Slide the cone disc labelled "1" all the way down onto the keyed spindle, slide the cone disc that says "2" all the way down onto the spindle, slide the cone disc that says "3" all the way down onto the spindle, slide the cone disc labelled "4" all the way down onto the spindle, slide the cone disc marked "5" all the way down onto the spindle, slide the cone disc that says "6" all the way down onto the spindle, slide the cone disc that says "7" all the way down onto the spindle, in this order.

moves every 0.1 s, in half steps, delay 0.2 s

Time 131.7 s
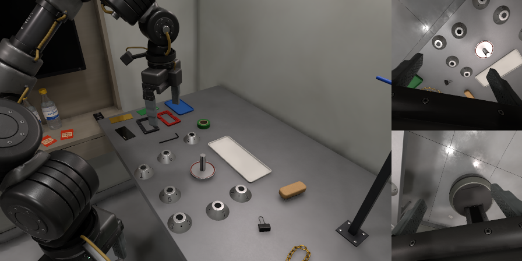C534 R460613299500600500460500408110e402525270 L479590396500600500540500592110e428513433

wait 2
L499498498497500499500
L500498496495500498500
L501496493492502498500
L502494492489502497500
L503492489486502496500
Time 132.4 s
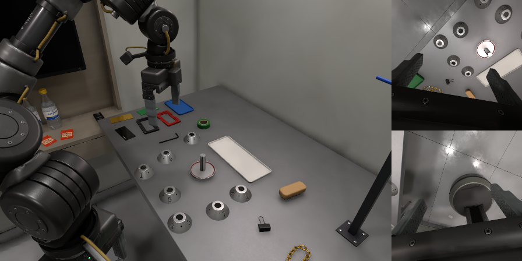C534 R460613299500600500460500408110e402525270 L479590396501600497540503591110e427513435

L503490485484504495500
L504488482479504495500
L506486481476504493500
L506484481473506492500
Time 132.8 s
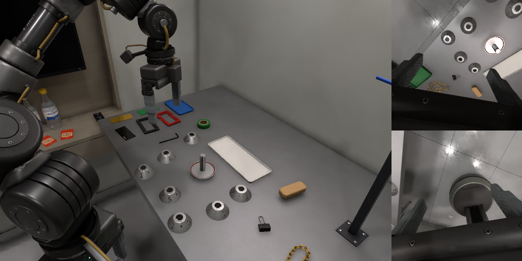C534 R460613299500600500460500408110e402525270 L480588393504599485543512590110e426517440

L504482482470506491500e482532548
L506480481468508490500e482538551
L505482484466508491500e483548552
L506486486463510490500e485558553
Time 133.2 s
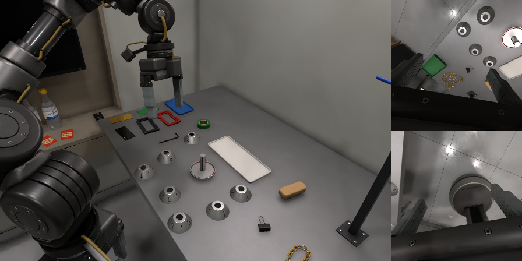C534 R460613299500600500460500408110e402525270 L481584389509593465548527584110e422523450

L508490489462512488500e484566556
L509494491460514489500e488572554
L510500493458516489500e491582550
L510508493457516487500e491592548
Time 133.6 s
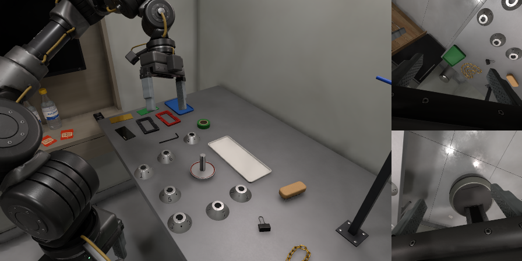C534 R460613299500600500460500408110e402525270 L483582387511580441557544570110e419536461

L510516490456518485500e494600544
L509520486455520483500e498604535
L508522480453520480500e502614526
L508524473449520477500e506622520
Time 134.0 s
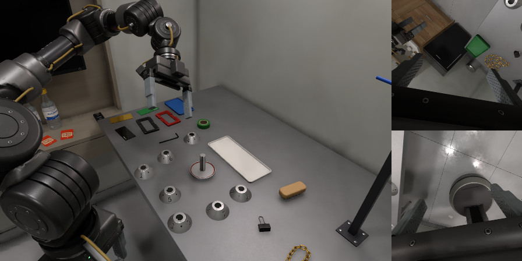C534 R460613299500600500460500408110e402525270 L485585385508556418570556545110e418556470

L507524462448520475500e513626507
L504522452447520474500e518630491
L500518441446518472500e525630480
L497514431443518469500e530626466
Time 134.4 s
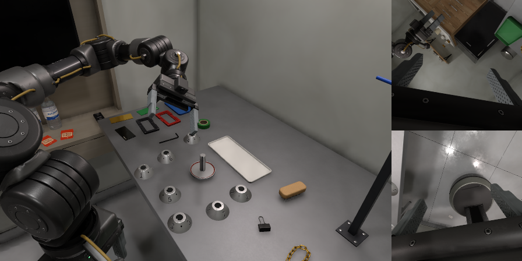C534 R460613299500600500460500408110e402525270 L486590378502522403584553514110e421581471

L493504422441516466500e535624452
L489488415440514464500e540620435
L486462414436510461500e546614421
L487428425429506456500e549602408
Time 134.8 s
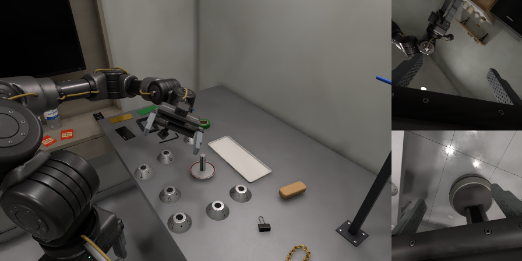C534 R460613299500600500460500408110e402525270 L485590362490482402594531485110e428606462

L490390447422498451500e551592396
L492350481415490448500e552576386
L492320527406480448500e552562377
L488308579398472448500e552546368
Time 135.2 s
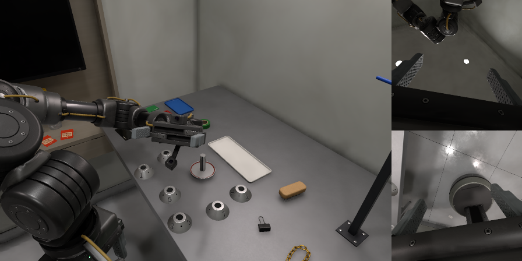C534 R460613299500600500460500408110e402525270 L483569351476440424597487480110e439625441

L481318630388466451500e550534360
L472350669383462458500e547520355
L466398691379462465500e542508349
L460452693378462472500e536494347
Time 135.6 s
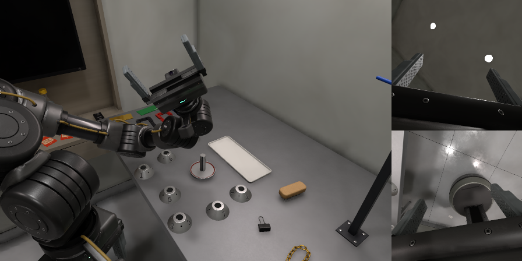C534 R460613299500600500460500408110e402525270 L479533374460411476585455526110e449632413

L451502685377462477500
L441546665379460481500
L430578632386460482500e515454349
L420598597396458483500e508446358
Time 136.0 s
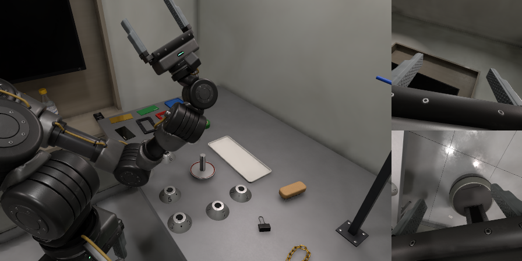C534 R460613299500600500460500408110e402525270 L469531410443426535564486576110e456628383

L416606563407458486500e500444373
L414610534416456491500e495442389
L419610509420456495500e489438399
L424606489426456501500e486438406
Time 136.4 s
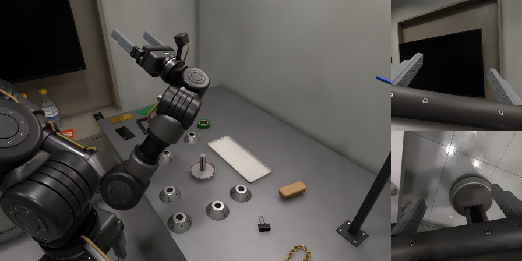C534 R460613299500600500460500408110e402525270 L453551424423463552539537584110e456618358

L432598475430462505500e483438414
L442590472438468506500e485432424
L454582482446478501500e490422439
L467576502456490494500e498414458
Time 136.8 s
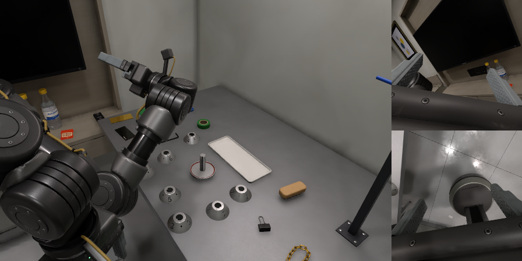C534 R460613299500600500460500408110e402525270 L439571420411484543517575563110e452607341

L483574523468502483500e509408475
L497582540477508469500
L512590548485512456500
L524596546490512444500
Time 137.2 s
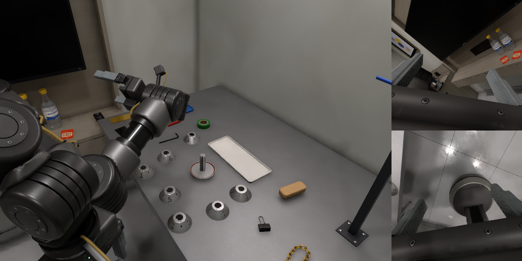C534 R460613299500600500460500408110e402525270 L435587424410503544524587543110e453589335

L538598537493510436500
L548596522494504433500e512396530
L557592506491498432500e508400532
L565586490489494433500e502404533
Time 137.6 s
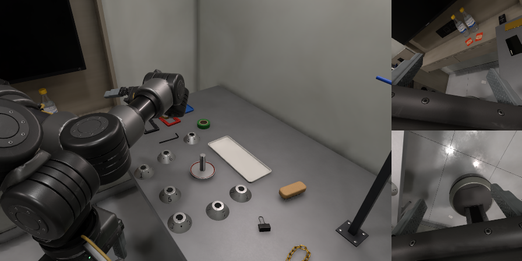C534 R460613299500600500460500408110e402525270 L442607431422541548560571537110e457568340

L568576475489490438500e496414531
L573564463487486441500e493416533
L573552454484486445500e489426531
L574542447482484446500e487432532
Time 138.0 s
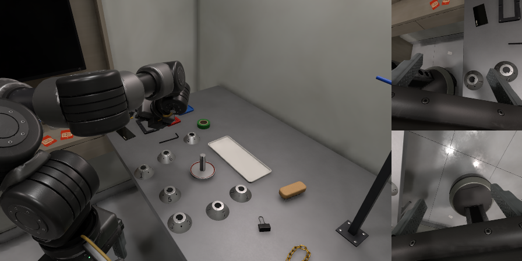C534 R460613299500600500460500408110e402525270 L456623427445574539583542537110e457550348

L572530444481482451500e486438530
L569520443481482456500e486442530
L565512443480482463500e486448528
L558504444480482467500e486454525
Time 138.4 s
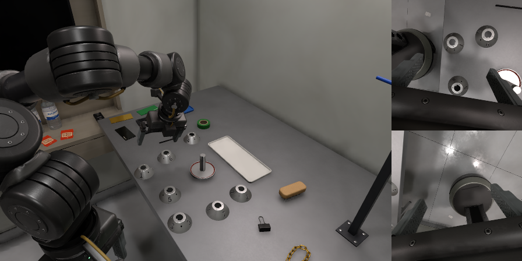C534 R460613299500600500460500408110e402525270 L471630416471593523588517545110e454538353

L553498447481484469500e485460524
L547494452483486473500e485464519
L539494459484488479500e489472517
L531492465487490484500e492478515
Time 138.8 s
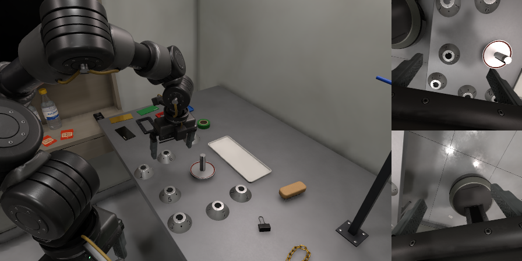C534 R460613299500600500460500408110e402525270 L482631405490599509584504553110e451529358

L524492473491492487500e492482511
L517494482493496490500
L510496488494498494500
hold
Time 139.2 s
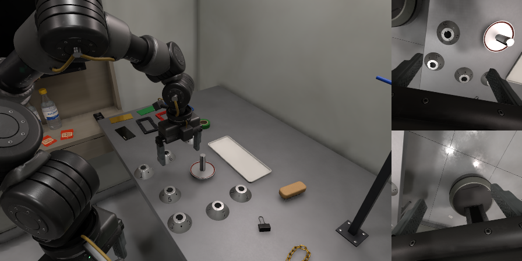C534 R460613299500600500460500408110e402525270 L488629399499600501581500558110e450526360

hold
L500500500
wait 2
R499502498 L500504500
R500514500e500516500 L500516500e500516500
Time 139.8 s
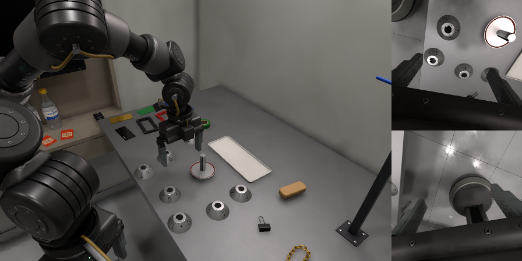C534 R460613299500600500460500408110e402525270 L489629398500600500581500558110e450525361

R500534500e500534500 L500532500e499532498
R500550500e500546500 L500546500e500546500
R500554500e502548499 L500554500e502550499
R500552500e502548499 L498554501e502550499
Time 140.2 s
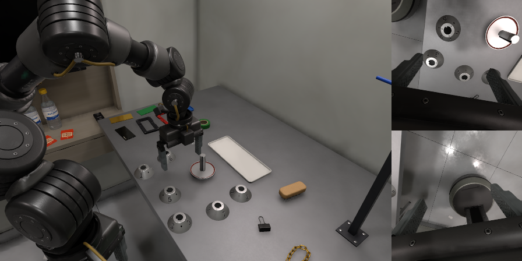C534 R460619299500600500460500408110e402530270 L489635398500600500581500558110e450531361

R500544500e500544500 L498544501e500544500
R499532498e497540499 L500532500e496536500
R497516499e496524500 L499516498e493522499
hold
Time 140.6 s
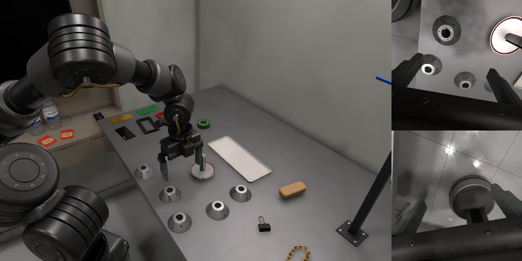C534 R460629299500600500460500408110e403540270 L489645398500600500581500558110e450540361

hold
hold
hold
L482506514500512500478
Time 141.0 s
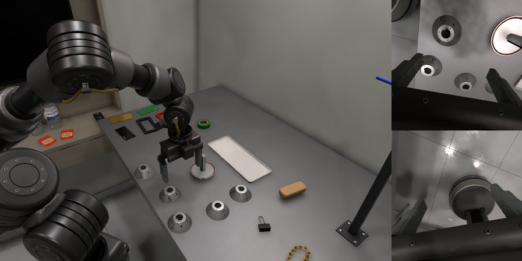C534 R460629299500600500460500408110e402541270 L488645398500600500581500558110e449541361

L463512529500528500500
R500500500 L442518544500554500500
L429520554500576500500
L421522560500590500500
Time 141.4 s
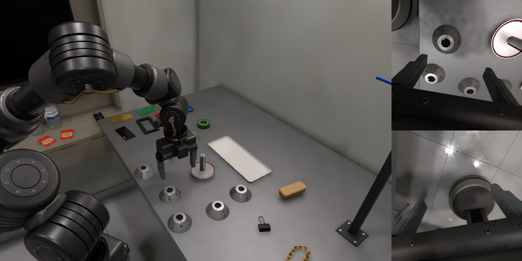C534 R460629299500600500460500408110e402541270 L482647403500600500591500541088e450542361

L423524559502594499500e518512529
L421524560502596499500e519510540
L421524560501594502500e521512548
L423528559501584502500
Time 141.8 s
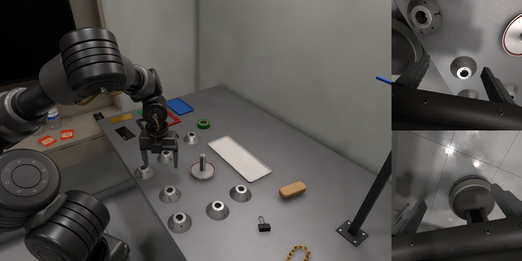C534 R460629299500600500460500408110e402541270 L466652416501600500597499477088e454545367

L431536553501570502500
L448542539500546500500
L468542521500524500500
L487528509
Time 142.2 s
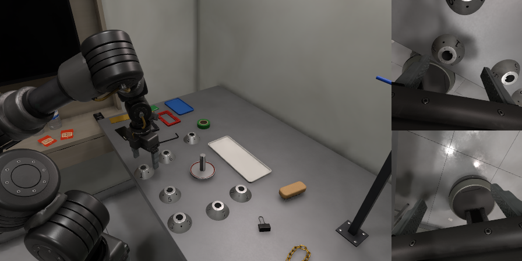C534 R460629299500600500460500408110e402541270 L452659426500600500575500434088e459550379

hold
hold
hold
hold
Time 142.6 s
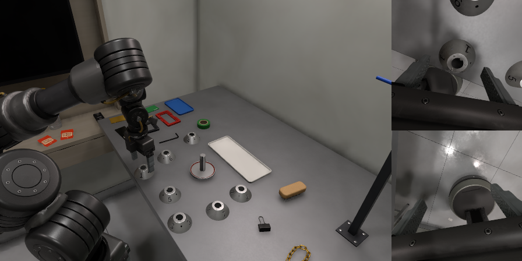C534 R460629299500600500460500408110e402541270 L450663428500600500573500431088e461553382

L502518499
L501534497500500500497
L499542498
L500538500500500500497
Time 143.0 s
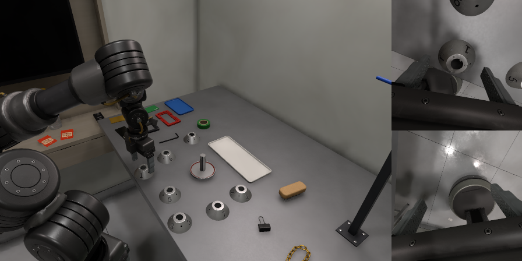C534 R460629299500600500460500408110e402541270 L450666427500600500573500431085e462556382

L500530500
L500520500
hold
L500504500502500499497
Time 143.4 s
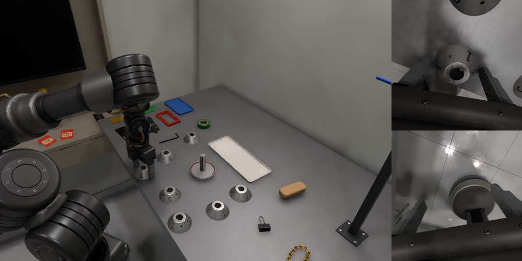C534 R460629299500600500460500408110e402541270 L451672427500600500573500431082e465562383

L500504500500500500500
L500506500500500500497
hold
L500504500500500500497
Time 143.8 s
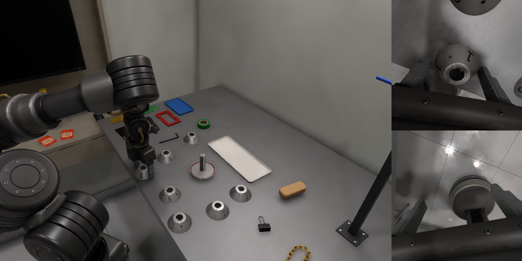C534 R460629299500600500460500408110e402541270 L450672427500600500573500431076e465562383

hold
L500504500500500500497
hold
hold
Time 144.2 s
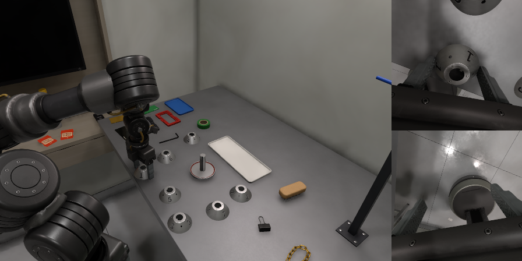C534 R460629299500600500460500408110e402541270 L450672427500600500573500431074e465562383

hold
L500484500e492480502
L502460499500504500500
L504426500500520500500
L509406500500542500500
L536406499500570500500
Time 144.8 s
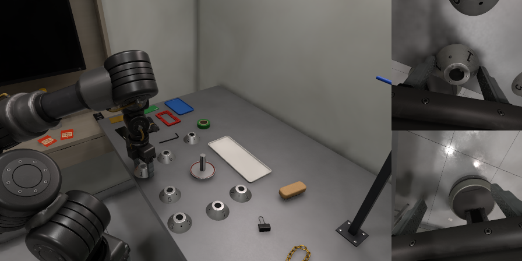C534 R460629299500600500460500408110e402541270 L451667427500600500571500429074e462555382

L566424501500594500500
L594452502500608500500e485480481
L607478502500610500500e502504495
L612494502500608500500e514522504
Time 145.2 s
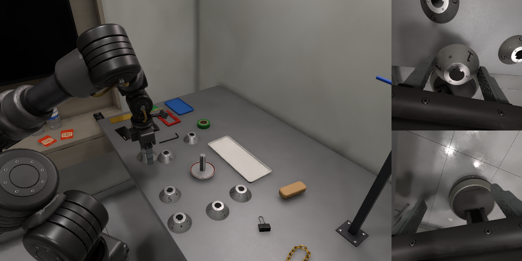C534 R460629299500600500460500408110e402541270 L460650427500600500524500403074e456545376

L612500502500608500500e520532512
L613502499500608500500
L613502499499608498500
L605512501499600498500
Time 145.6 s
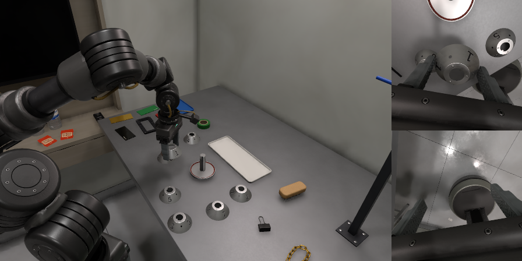C534 R460629299500600500460500408110e402541270 L483648428499600500449500414074e459551378

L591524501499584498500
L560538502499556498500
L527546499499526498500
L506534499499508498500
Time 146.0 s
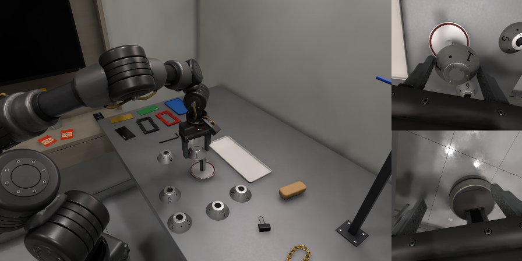C534 R460629299500600500460500408110e402541270 L503651428499600500407499463074e464561384

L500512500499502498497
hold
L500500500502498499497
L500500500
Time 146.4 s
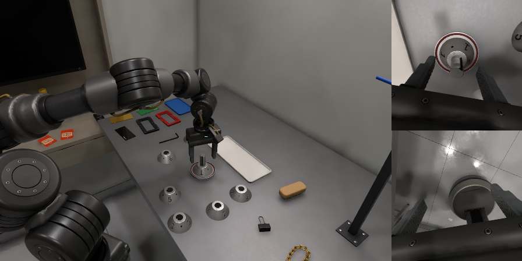C534 R460629299500600500460500408110e402541270 L505656427500600500404500471068e465564385

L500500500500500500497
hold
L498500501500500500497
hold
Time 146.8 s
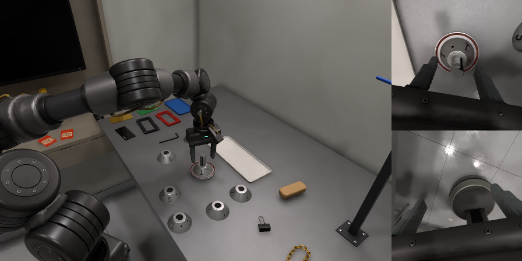C534 R460629299500600500460500408110e402541270 L505657428500600500405500470062e465564385

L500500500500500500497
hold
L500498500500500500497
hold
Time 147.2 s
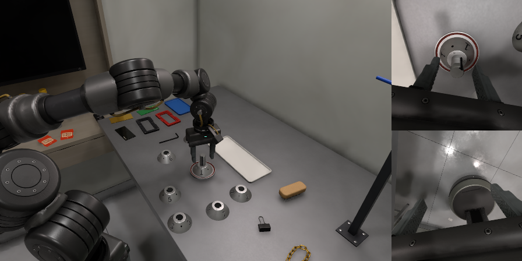C534 R460629299500600500460500408110e402541270 L505657428500600500405500470056e465564385

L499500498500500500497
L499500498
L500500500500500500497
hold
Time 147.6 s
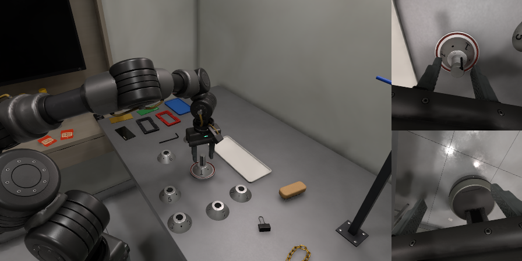C534 R460629299500600500460500408110e402541270 L505657428500600500405500470050e465564385

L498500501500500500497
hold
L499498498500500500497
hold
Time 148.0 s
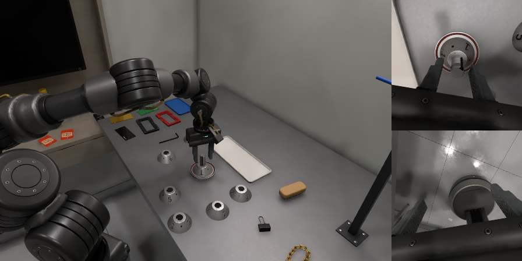C534 R460629299500600500460500408110e402541270 L505657428500600500405500470044e465564385

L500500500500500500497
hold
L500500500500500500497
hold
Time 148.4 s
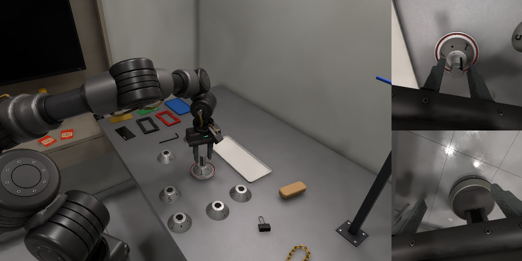C534 R460629299500600500460500408110e402541270 L505657428500600500405500470038e465564385

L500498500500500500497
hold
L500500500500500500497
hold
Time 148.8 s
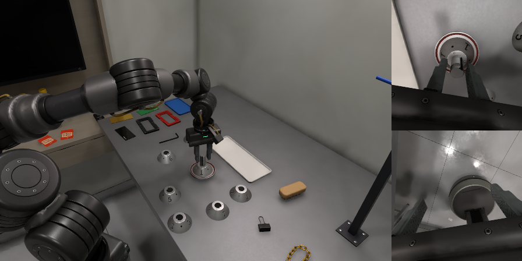C534 R460629299500600500460500408110e402541270 L505656428500600500405500470032e465564385

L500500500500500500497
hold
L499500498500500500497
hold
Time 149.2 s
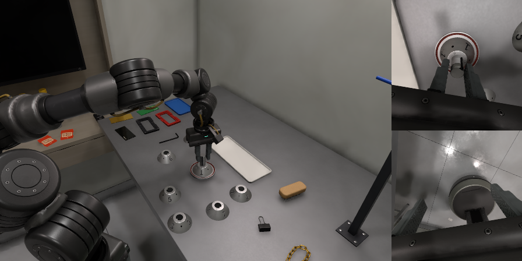C534 R460629299500600500460500408110e402541270 L505657428500600500405500470026e465564385

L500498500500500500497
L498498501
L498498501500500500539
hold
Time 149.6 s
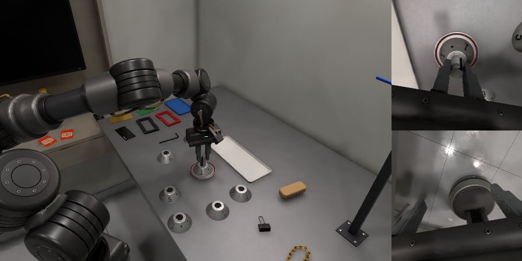C534 R460629299500600500460500408110e402541270 L505657428500600500405500470021e465564385

L500500500500500500540
L500500500500500500540
L500500500500500500533
hold
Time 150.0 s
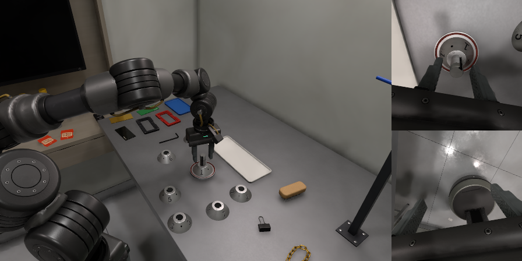C534 R460629299500600500460500408110e402541270 L505656428500600500405500470062e465564385

hold
hold
L503494496500500500505
L510474490
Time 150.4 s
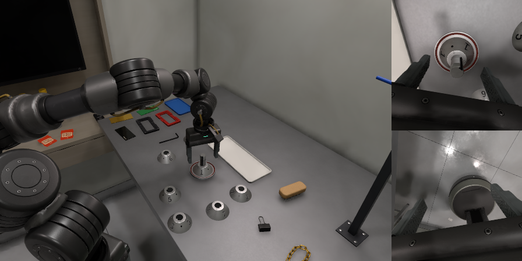C534 R460629299500600500460500408110e402541270 L505656428500600500405500470088e465564385

L525456475
L556458448
L586472423
L603490409500502500500
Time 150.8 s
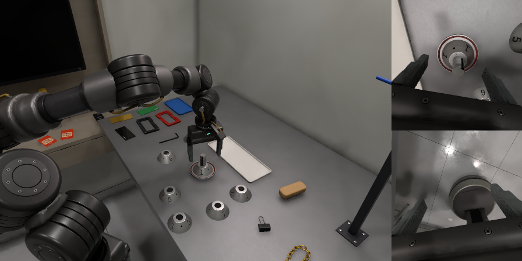C534 R460629299500600500460500408110e402541270 L509651424500600500405500470093e464561385

L601506410
L585530425
L563552444
L536568470
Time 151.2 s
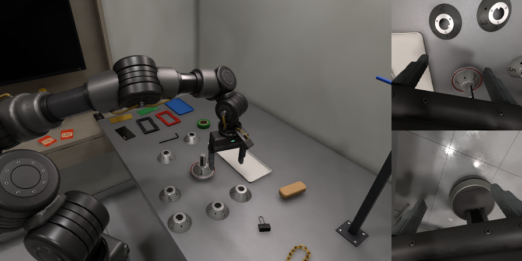C534 R460629299500600500460500408110e402541270 L529649406499600500404499471093e467571392

L516568487
L504544498499502498500
L500516500
hold
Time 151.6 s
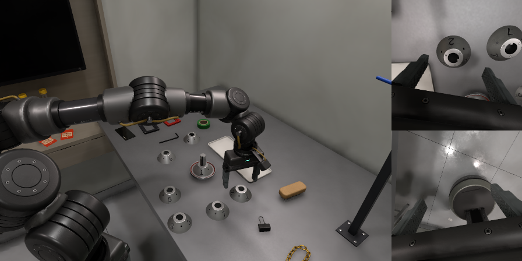C534 R460629299500600500460500408110e402541270 L535662401499600500404499471093e469583395

hold
L500504500
L500518500500498500500
L498534501500496500500
